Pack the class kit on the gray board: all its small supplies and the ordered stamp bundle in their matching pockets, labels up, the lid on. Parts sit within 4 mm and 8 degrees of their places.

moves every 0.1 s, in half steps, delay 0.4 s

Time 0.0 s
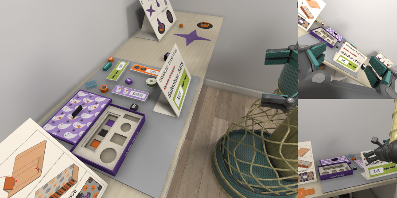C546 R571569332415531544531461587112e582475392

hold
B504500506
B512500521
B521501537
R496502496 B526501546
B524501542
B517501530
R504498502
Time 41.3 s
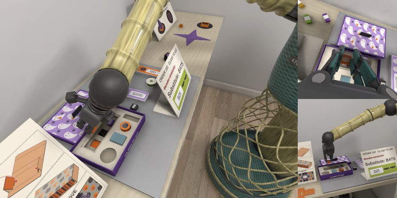C546 R450616330451585521539500592027e528523422

hold
hold
hold
R500500500
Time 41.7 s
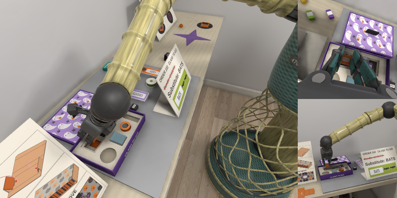C546 R451621327450584521539500592027e528527416

hold
R500502502
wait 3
R500510500
R500522502
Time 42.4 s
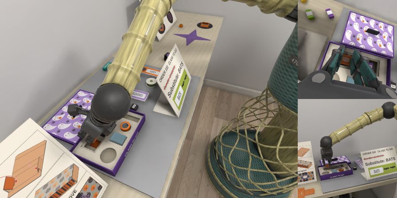C546 R451621327450584521538500592027e527528417

R500530502
R498530500
R500520500
R500512500
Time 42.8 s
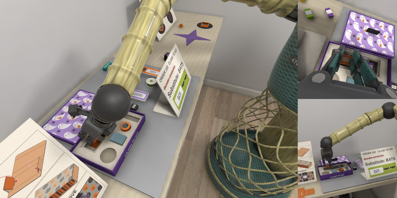C546 R451623327450584521539500592027e527528417

R500512500
R500516500
R500512500
R500508500
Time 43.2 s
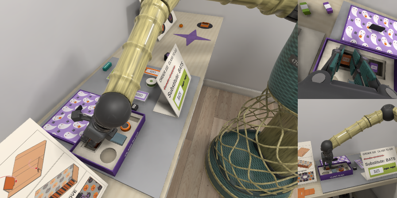C546 R451629327450584521538500592027e527531416

R502502500
hold
hold
R500502500500502498510
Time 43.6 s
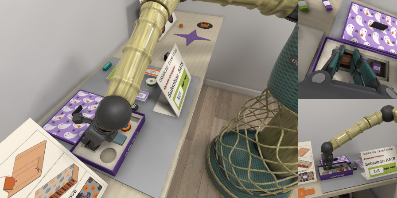C546 R450631327450584521538500592027e526533415

R500502500500502498505
R500500500500500500500
hold
R502496500
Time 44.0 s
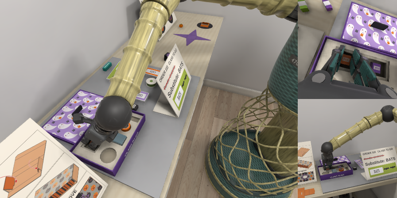C546 R451631327450584521538500592027e526533415

R500488500
R500476500
R502456502500498500500
R501442510500496500500
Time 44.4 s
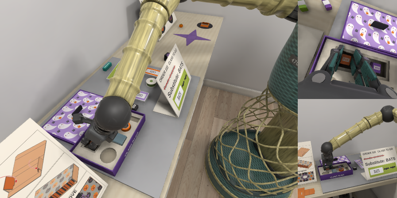C546 R451632327451585521539500592032e526534415

R501442534500486500500
R504452557500476500500
R508462576500468498500
R511472580500464498540
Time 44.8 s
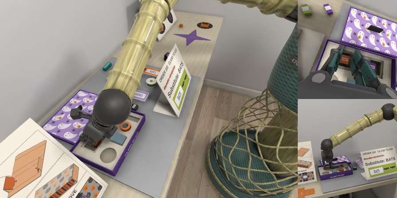C546 R451624328450584520538500593032e527530416

R515478581498464498540
R520484579500464498540
R524488578500462498528
R528492573500462498500
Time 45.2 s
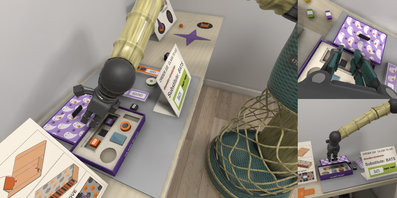C546 R452615341448585511519500598032e528521433

R529492571500464498500
R531494571500464498500
R535496569500464498500
R539498568500464498500
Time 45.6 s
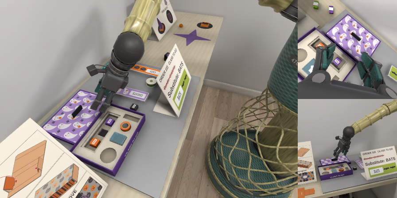C546 R456612356447585497494500600074e532516460

R541502566501464496500e541514596
R544504564503464496500e542518591
R546504563502462498500
R548504561500462498500
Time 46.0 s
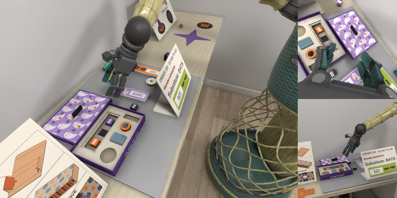C546 R465610374451585481464500593074e540515483

R552508560500464498500
R557510558500464498500
R559514554502464498500
R561518553502464498500
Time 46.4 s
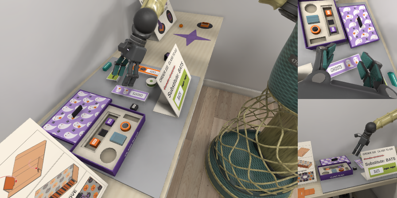C546 R475611388459586469439499579074e550518503

R564524551502464498500
R563528545503466496500
R552534533503474496500
R537536523500482498500
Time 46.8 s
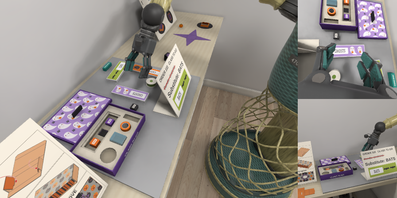C546 R486612399468586461422499562074e562523520

R521530511500490498500
R508520503
R502512500
R500506500
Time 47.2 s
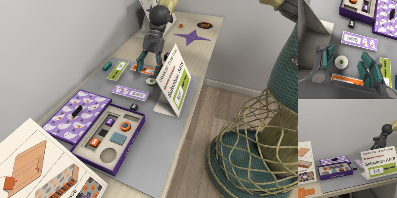C546 R499618408479587456409499542074e572529531

hold
R500500498500498500500
R500500498
hold
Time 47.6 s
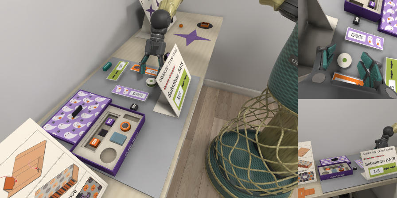C546 R502623410482587455407500538074e573532533

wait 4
R503498496
hold
R500500498
hold
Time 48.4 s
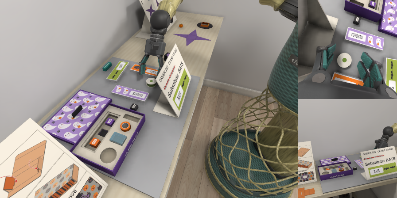C546 R502623410482587454407500537074e573532533

R500502500
R500512498
R500526498500502500491
R500532498e492516497
R500530498500500500487
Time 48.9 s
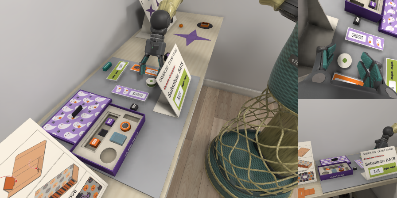C546 R502623410482587454407500537074e572532532

R500522498
R500514498
hold
hold
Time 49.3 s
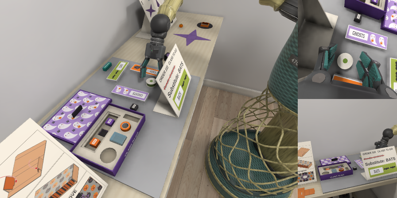C546 R502627410482587455407500538068e571534532

R500500500500500500460
R500500498500500500460
R500500498500500500460
R500500498500500500490
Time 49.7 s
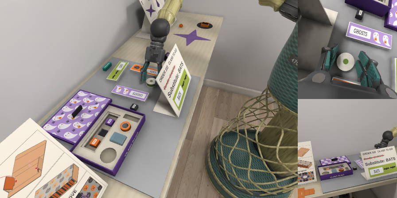C546 R502632409482587455407500537060e570535531

R500500500500500500490
R500500500500500500490
hold
hold
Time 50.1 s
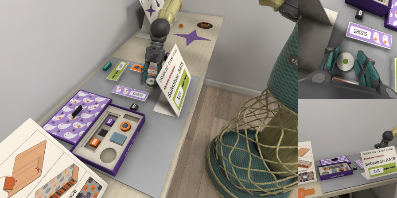C546 R502632409482587455407500537050e570535531

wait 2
R500496498
R500490498
R501478496
R499464492
R496446483500502500500
R492432473500504500500
R486426456500506500500
R480426441502510500500
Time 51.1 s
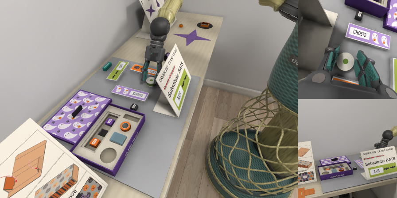C546 R502630409482587455407500537050e570534531

R474432426502512500500
R471444415500512500500e452460435
R466454409498514500500
R466464407500516500500
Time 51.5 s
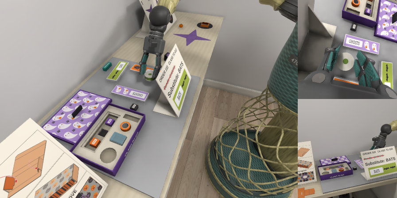C546 R500616403480587455408500540050e569528528

R465470402500516502500
R465476400500516502500
R465484400500516502500
R463492400498516502500
